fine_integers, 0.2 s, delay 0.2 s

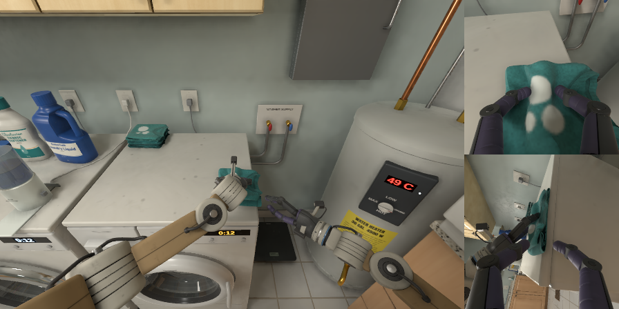R 499 -149 14, 73 68 -11, 9 -25 -96, 35, tips 0 -26 146, 0 26 147. L 614 -38 19, 81 -10 -58, -12 -99 0, 35, tips 0 28 144, 0 -23 144. Base. Head -3 36. Camera 112 -6 493, 81 -4 -58, -5 -100 0
49872,-14913,1383,-16751,4948,-7923,3531,0,-2630,14604,0,2560,14680,61399,-3775,1912,27353,-1674,14200,3484,0,2815,14446,0,-2329,14410,0,0,0,-500,6206

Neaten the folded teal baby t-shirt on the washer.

49873,-14734,1111,-16788,4952,-7928,3528,0,-2640,14602,0,2575,14676,61398,-3746,1877,27354,-1676,14198,3498,0,2748,14597,0,-2528,14643,10,-6,1,-502,6206
